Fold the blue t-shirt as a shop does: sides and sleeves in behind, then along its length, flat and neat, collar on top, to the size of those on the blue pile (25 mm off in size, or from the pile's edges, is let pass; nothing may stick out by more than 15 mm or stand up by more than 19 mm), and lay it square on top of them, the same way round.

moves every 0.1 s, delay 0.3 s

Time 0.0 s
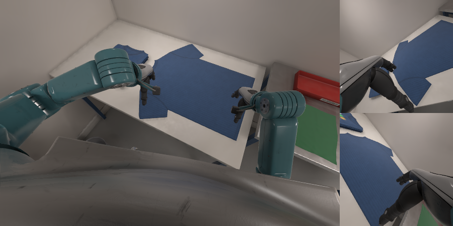C562 R566617317500600500519500598096t515488623i521606624m504606625e569608233 L479600328500600500481500402096t515512623i521394624m504394625e406577299

hold
B500502495
B502508481
B503516464
B505523449
B506527440
B506527438
B506525442
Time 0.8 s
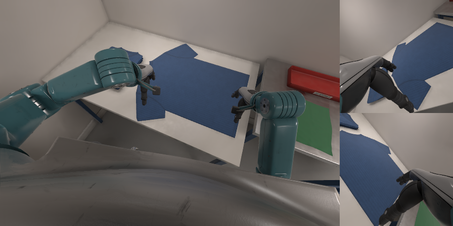C562 R566617317500600500519500598096t515488623i521606624m504606625e569608233 L479600328500600500481500402096t515512623i521394624m504394625e406577299

B505521452
B503515467
B501507484
hold
hold
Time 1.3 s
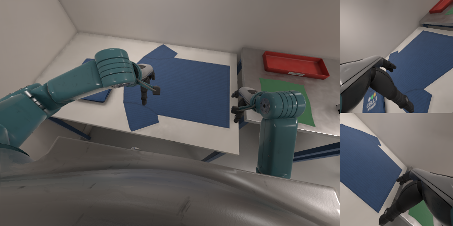C562 R566617317500600500519500598096t515488623i521606624m504606625e569608233 L479600328500600500481500402096t515512623i521394624m504394625e406577299

hold
hold
hold
hold
hold
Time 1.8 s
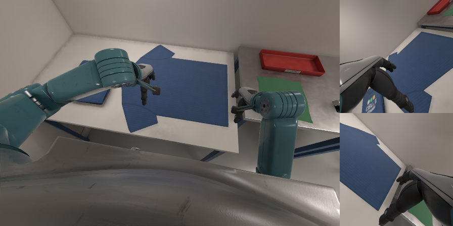C562 R566617317500600500519500598096t515488623i521606624m504606625e569608233 L479600328500600500481500402096t515512623i521394624m504394625e406577299

R500503500 L500503500e502507498
R500510500e500509500 L500510500e505519495
R500517500e501517500 L500517500e507530494
R500523500e501521500 L500523500e507535494
R500528500e500523498 L500528501e506536493
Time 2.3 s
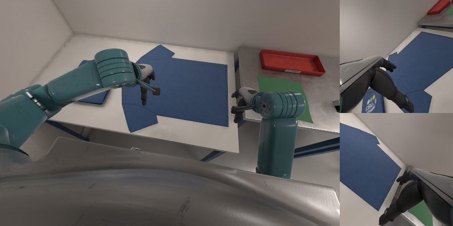C562 R566617317500600500519500598096t515488623i521606624m504606625e569608233 L479600328500600500481500402096t515512623i521394624m504394625e406579298

R500527500e500523498 L500527501500500500500e505534494
R500523500e500522501 L500523500e505531497
R500521500e500522501 L500521500e505530498
R500522500e500522501 L500522500e506530497
R500522500e501522501 L500522500e506530497
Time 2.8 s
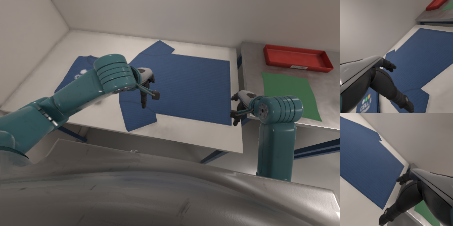C562 R566619315500600500519500598096t515488623i521606624m504606625e569608229 L479602326500600500481500402096t515512623i521394624m504394625e409586292

R500521500e501522502 L500521500e506529498
R500521500e500522502 L500521500e507530498
R500518500e500522503 L500519500e509531498
R500513500e501521506 L500513499e512529500
Le511519498
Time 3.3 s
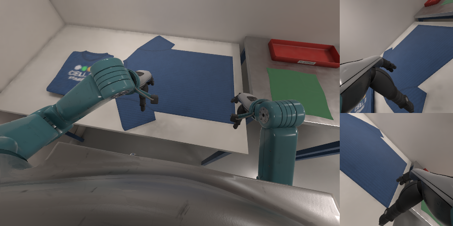C562 R565619311500600500519500598096t515488623i521606624m504606625e568608227 L478602323500600500481500402096t515512623i521394624m504394625e411590288

hold
hold
hold
R500501500
Rt500502501i500498501m500498500 Lt500498501i500502501m500502500
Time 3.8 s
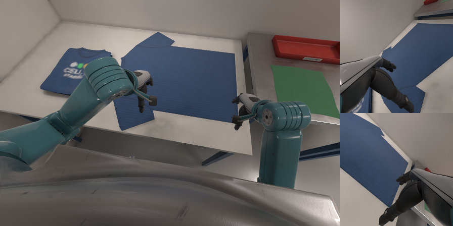C562 R565616310500600500519500598096t515488623i521606624m504606625e568608226 L478599321500600500481500402096t515512623i521394624m504394625e414593285

R501501500t500507501i500493501m500492500 L498502500t500493501i500507501m500508500
R501503501t500511501i500489501m500488500e508499499 L496504499t500489501i500511501m500512500
R502505502t500513500i500487500m500488500e513498499 L494508498t500487500i500513500m500512500
R504506503t500512500i500489500m500488500e513498498 L491512498t500488500i500511500m500512500
R505508503t500512500i500489500m500488500e509499498 L487515497t500488500i500511500m500512500
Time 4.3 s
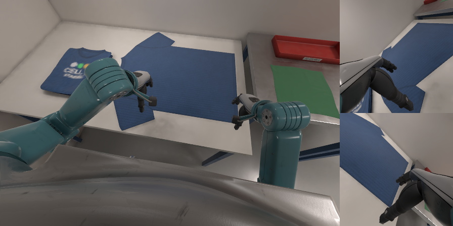C562 R565617310500600500519500598089t515495624i521598626m504599625e569608226 L477600321500600500481500402089t515505624i521402626m504401625e413593284

R506509504t500514500i500488500m500488500e505499497 L485518496t500486500i500512500m500512500
R507511505t500512500i500489500m500488500 L483521496t500488500i500512500m500512500
R508512505t500504500i500498500m500499500 L482522496t500496500i500502500m500501500
R508513505t501514498i500492499m500495499 L480524496t501486498i500508499m500505499
R509513506t500501500i500497500m500497500 L479525495t500499500i500503500m500503500
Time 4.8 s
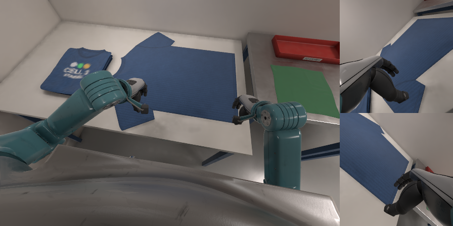C562 R568621312500600500519500598050t515514624i521579625m504580625e574607225 L470609319500600500481500402050t515486624i521421625m504420625e402593276

R509514506t500505499i500494499 L479525495t500495499i500506499
R508514506t501516497i500487498m500492499 L479525495t501484497i500513498m500508499
R508513506t500498500i500501500m500499500 L479525496t499502500i500499500m500501500
R508512506 L480524495t499506501
R508511505t499489502 L482521495
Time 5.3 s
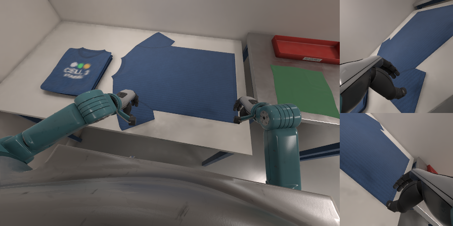C562 R572629315500600500519500598033t516524623i521571624m504574625e575607224 L459622317500600500481500402033t516476623i521430624m504426625e388587263

R507511504 L484519496
R506509504 L486517497
R505507503 L488514498
R503505503 L492510498
R502504502 L495507499
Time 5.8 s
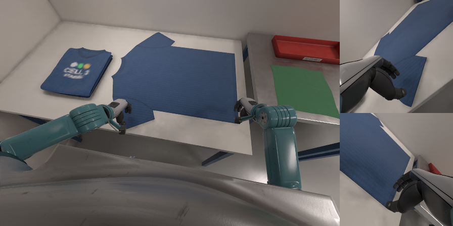C562 R576634317500600500519500598042t515518624i521575625m504575625e577606224 L450633315500600499481500402041t515481624i521425625m504425625e380580256

hold
L499501500
hold
hold
R500502500 L500502500
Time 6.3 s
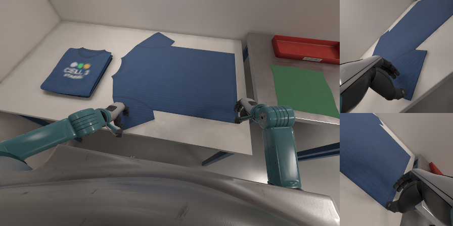C562 R577636318500600500519500598042t515518624i521575625m504575625e577606224 L447636314500600500481500402041t515481624i521425625m504425625e379578254

R500504500 L500504500
R499506500 L500506499
R499508501 L500507499e500501500
R499509501 L500509500501500500500e501501500
R499509501 L499509501
R499507501 L499507500
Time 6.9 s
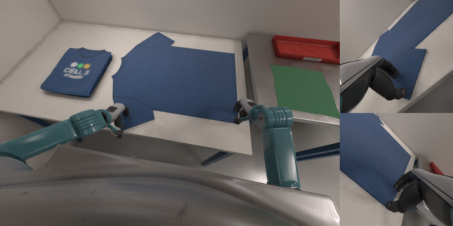C562 R577638318500600500519500598042t515518624i521575625m504575625e576607224 L447638314500600499481499402041t515481624i521425625m504425625e379579254

R499505500 L500504499
R499502500
L500501500
hold
hold
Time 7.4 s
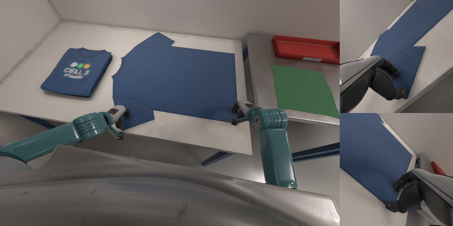C562 R577641319500600500519500598042t515518624i521575625m504575625e576607224 L447641314500600500481500402041t515481624i521425625m504425625e380580253

R500502500 L500502500
R500503500 L500503500
R500504500i500500501m500501501 L500503500t501500500
R500505500 L500504500i500499501
hold
Rm500502501 Lt501500501m500499501
Ri500502500
hold
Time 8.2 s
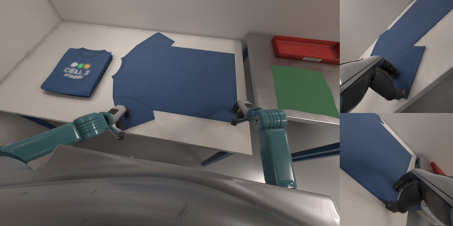C562 R577641319500600501519499598041t515518624i521574626m504574625e576607224 L447642314500600501481501402041t515482624i521426626m504425625e380580254

Rt500503500i500497500m500498500 Lt501497500i500504500m500502500
Rt500506500i500495500m500495500 Lt501494500i500506500m500505500
Ri500495500 Li500507500m500505500
Rt500505500i500494500m500495500 L499505499t500494500i500507500m500505500
Rt500505500i500494500m500495500 Lt500494500i500507500m500505500
Ri500494500 Lt500494500i500508500m500505500
Rt500505500i500494500m500496500 Lt500494500i500508500m500505500
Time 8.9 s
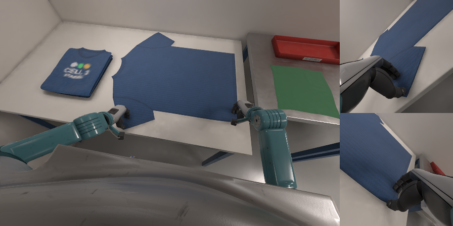C562 R577641319500600502519498598032t515523625i521571625m504570625e576607224 L447641314500600501481501402032t515478625i521431626m504430625e380580254

Rt500505500i500494500m500496501 Lt500494500i500508499m500505500
Rt500505500i500494500m500496501 Lt500494500i500509499m500505500
Rt500505500i500494500m500495500 Lt500494500i500508499m500505500
Rt500505500i500494500m500495500 Lt500494500i500507500m500505500
Rt500505500i500494500m500495500 Lt501494499i500507499m500505500
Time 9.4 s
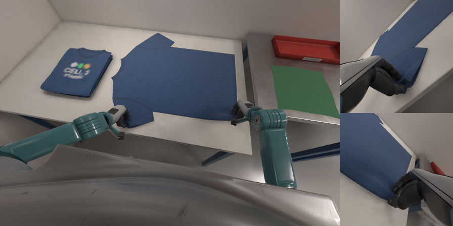C562 R577641320500600502519498598017t515531625i521562626m504563625e576607224 L447641314501600501481501402014t515469625i521441626m504438625e380580253

Rt500505500i500493500m500495500 Lt501493500i500507499m500505500
Rt500506500i500493500m500495500 Li500507498m500505500
Rt500506499i500496499m500495500 Lt500498500i500502500m500505500
Rt500507499i500499499m500494500 Lt500499499m500506500
Ri500500499m500497500 Lm500506499
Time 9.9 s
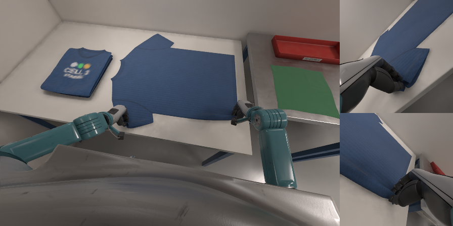C562 R577641320500600502519499598004t515536625i521555627m504556626e576607224 L447641314500600501481501402001t515463625i521448626m504445626e380580254

Rt501518494i499487495m500496498 Lm500506499
Rt503531486i498478490m501492495 Lt502482495i499511496m500504498
Rt505541478i497472485m501488493 Lt504469487i498519491m501507495
Lt506459479i497526486m501511492
Lm501511493
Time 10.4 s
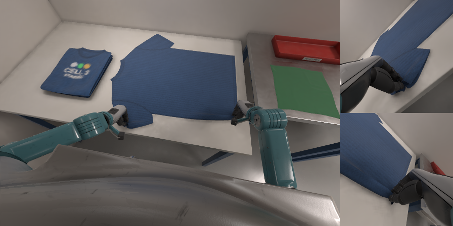C562 R577641319500600501519499598000t516538625i521551626m505552625e576607224 L447641315500600501481501402000t515464625i522450626m504450626e380580254

hold
R499505499 Lt506461479
hold
hold
hold
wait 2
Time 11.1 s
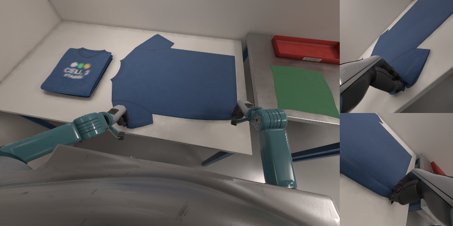C562 R577641319500600501519499598000t516539625i522551626m505552625e576607224 L447642314500600501481501402000t514462625i521449626m502452624e380580253

L499504500
hold
R499504499
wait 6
R500503499 L499502498
R499501497 L498501497
R499498495 L498498496
R499495493 L499495494
R499492492 L499492492
R499491491 L499490491
R499491491 L498490490
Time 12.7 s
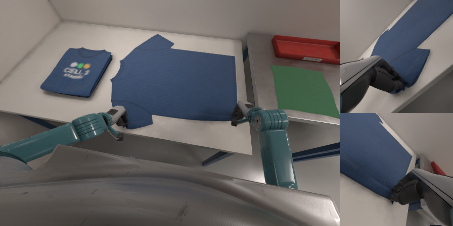C562 R576640317500600500519500598000t516539625i522551626m505552625e576607222 L447640312500600500481500402000t514462625i521449626m502452624e379579253

R498492490 L498492490
R498493490 L498493489
R499494489 L498495489
R499497490 L498497490
R498499491 L498499491
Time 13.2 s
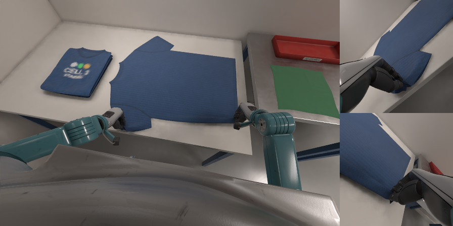C562 R575636312500600500519500598000t516539625i522551626m505551624e576606218 L446636307500600501481501402000t514462625i521449626m502452624e376574251

R498500492 L498500492
R499500493 L499500493
R499500495 L500500495
R499500497 L500501497
hold
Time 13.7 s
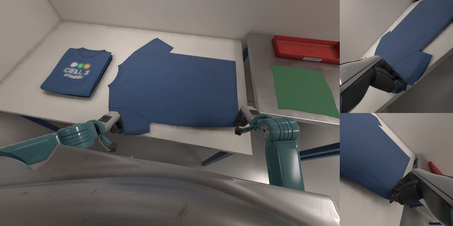C562 R574635307500600500519500598000t516539625i522551626m505551624e576606214 L445635302500600500481500402000t514462625i521449626m502452624e374572249

hold
R500501500
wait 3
B496500500
B485500500
B471500500
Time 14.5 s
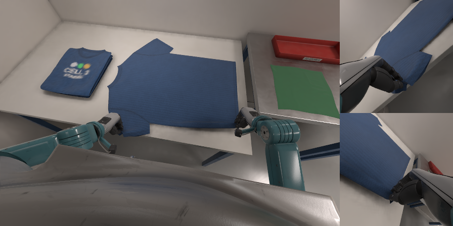C562 R574635307500600500519500598000t516539625i522551626m505551624e576606213 L445635302500600500481500402000t514462625i521449626m502452624e374572248

L499499497 B464500500
B468500500
B482500500
hold
hold
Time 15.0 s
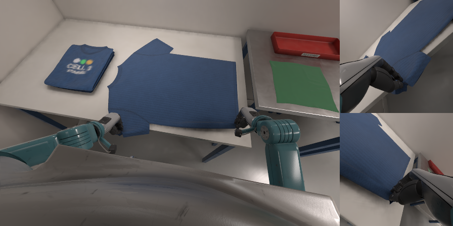C562 R574635307500600500519500598000t516539625i522551626m505551624e575606212 L445635302500600501481501402000t514462625i521449626m502452624e374572248

hold
hold
hold
hold
hold
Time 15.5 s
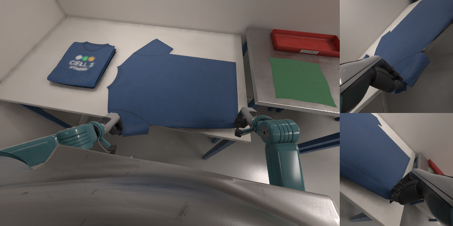C562 R574635307500600500519500598000t516539625i522551626m505551624e576606213 L445635302500600500481500402000t514462625i521449626m502452624e374572248

hold
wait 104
R500499501 L501496504498500500500
R500497502 L501492507495500501500
R500497503499500500500 L501489508495500501500
R501497503 L502488509497500501500
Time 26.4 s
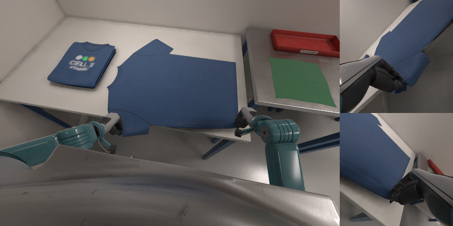C562 R574635307500600500519500598000t516539625i522551626m505551624e576606213 L445635302500600500481500402000t514462625i521449626m502452624e374572249

R501496503499500500500 L502486510498500500500
R501496503 L502486511498500500500
R500496503499500500500 L502486512
R501496504 L502485512498500500500
R501495504499500501500 L503485513
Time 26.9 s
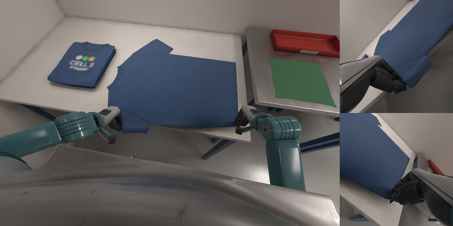C562 R574633308500600499519501598000t516539625i522551626m505551624e576606216 L446629306499600494481494402000t514462625i521449626m502452624e374572254

R501495504 L503485514499500501500
R501496505499500500500 L503485514499500501500
R501496505 L502485515498500500500
R501495505499500500500 L502486516
R501496505 L503486516499500500500
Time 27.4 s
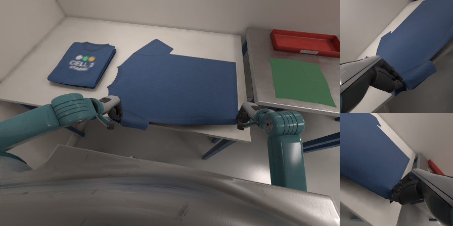C562 R575631310499600497519503598000t516539625i522551626m505551624e577606220 L447621313498600491481491402000t514462625i521449626m502452624e377574262

R501496505498500500500 L504486516499500500500
R501496505 L503487517
R501497506499500501500 L503488518499500500500
R501497506499500501500 L503489518
R501497506499500500500 L504490518499500501500
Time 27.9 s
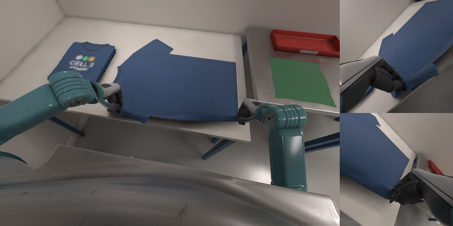C562 R575629312499600495519505598000t516539625i522551626m505551624e578606224 L448614321498599489481489402000t514462625i521449626m502452624e380575269

R501497506499500500500 L503491519499500501500
R501498505498500500500 L503492519499500500500
R502498506 L503493519499500500500
R501499506499500500500 L504494519499500500500
R501499506 L504496520
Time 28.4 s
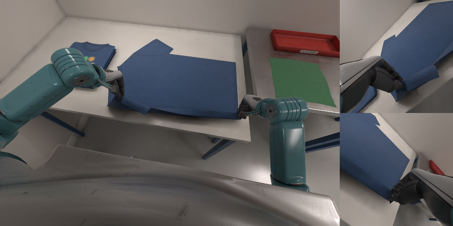C562 R576627316498600493519507598000t516539625i522551626m505551624e578606230 L450608331497599487481486403000t514462625i521449626m502453624e387577279

R501499506498500501500 L504497520499500500500
R501500506 L503498520
R502500506499500500500 L503500519
R501501506499500500500 L504502519500500500500
R501501506 L504503520
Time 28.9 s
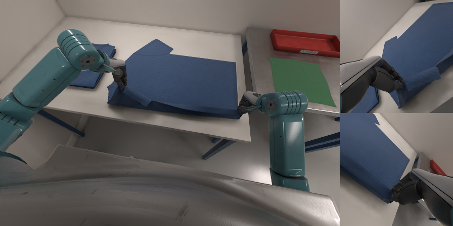C562 R576626319498599490519510598000t516539625i522551626m505551624e579605235 L453605342497599485481484403000t514462625i521449626m502453624e393578287

R501501507499500500500 L504504520499500500500
R501502506498500500500 L503506519
R501503506 L503507519
R501503506499500500500 L503508519500500500500
R501503506499500500500 L504509519
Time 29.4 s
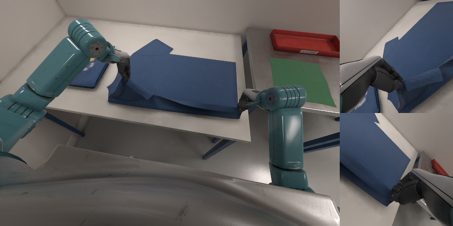C562 R577627322498599488519512597000t516539625i522551626m505551624e579604238 L455607352497598483481483403000t514462625i521449626m502453624e399578292

R502503506499500501500 L503511518
R501504505499500501500 L503511518500500500500
R501504505499500500500 L503512517
R501504506499500500500 L504513517499500500500
R501504506499500500500 L503514517
